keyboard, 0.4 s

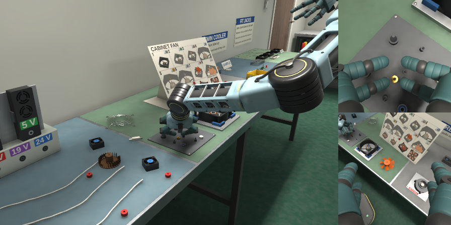R 557 75 1208, -80 60 3, -2 -9 100, 112, tips 19 -66 131, 19 66 131, -19 66 131, -19 -66 131. L 32 437 861, -1 78 63, 100 -1 3, 15, tips 19 16 109, 19 -15 109, -19 -15 109, -19 15 109. Base. Camera 462, 0 39 92, 100 0 0

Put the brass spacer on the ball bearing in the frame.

L> f3
